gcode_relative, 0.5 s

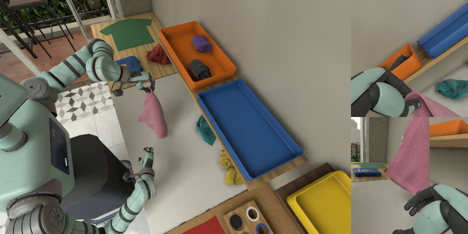R 364 -71 911, -24 64 -73, 80 56 22, 35, tips 13 15 104, 18 63 105, 3 63 105. L 485 79 1172, 24 -13 -96, -96 -16 -22, 0, tips 15 -36 103, 15 -49 106, 4 -43 103. Base. Camera 405 -358 1696, 21 46 -86, 92 -39 1

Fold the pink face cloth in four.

T1 G91 G1 X10.6 Y7.2 Z12.6 A-13.9 B-8.2 C5.9 S35.8
T2 G91 G1 X34.0 Y-1.0 Z8.5 A0.3 B-0.6 C12.1 S0.0
